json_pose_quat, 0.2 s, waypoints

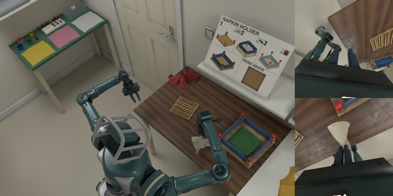R 473 -157 935, 0 0 -100, -27 -96 0, 5. L 400 375 901, 0 -42 -91, 80 -55 25, 26. Base. Camera -169 -657 2369, 33 53 -78, 73 -67 -14
{"right": {"position": [0.473, -0.157, 0.935], "rotation": [0.002, -0.991, 0.134, 0.000], "gripper": 0.005}, "left": {"position": [0.400, 0.375, 0.901], "rotation": [0.190, 0.875, 0.435, -0.096], "gripper": 0.026}, "base": [0.000, 0.000, 0.000]}

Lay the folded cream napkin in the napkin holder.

{"right": {"position": [0.470, -0.160, 0.935], "gripper": 0.007}, "base": [0.003, 0.002, 0.000]}
